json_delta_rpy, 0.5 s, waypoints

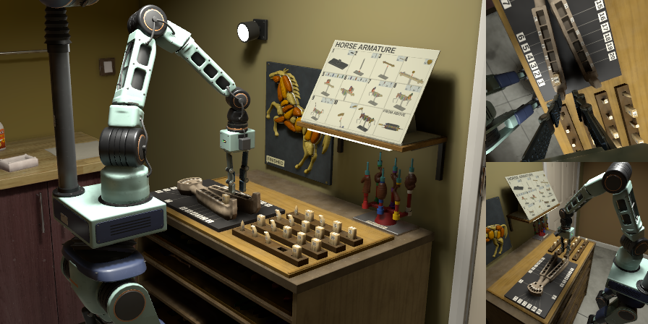R 428 22 141, 0 1 -100, 100 -6 0, 28. Base. Camera -711 -1538 767, 57 77 -27, 80 -60 1

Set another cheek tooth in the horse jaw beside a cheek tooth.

{"arm": {"position": {"x": 27.6, "y": -86.4, "z": -32.5}, "rotation": {"roll": -0.1, "pitch": -0.2, "yaw": 4.8}}, "base": {"forward": 0.0, "left": -0.1, "turn_left": 0.0}}
